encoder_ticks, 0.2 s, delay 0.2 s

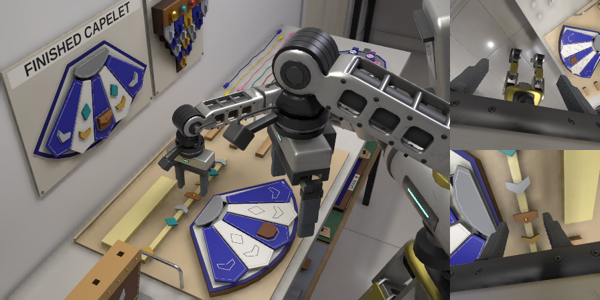R joints 62 62 -60 86 -103 94 -31, 467 -399 882, 0 0 -100, 78 -63 0, 56. L joints 157 10 -129 63 -25 108 -141, 393 95 1299, 0 0 -100, 0 -100 0, 110. Torso joints 383. Base. Camera 587 583 1800, -16 -76 -63, -98 21 0
2755,2759,1367,3029,877,3119,1695,56,3831,2161,581,2762,1760,3272,446,110,383,0,0,2048

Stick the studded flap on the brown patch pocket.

2746,2755,1363,3024,871,3105,1697,56,3831,2161,581,2761,1760,3272,446,110,383,0,0,2048
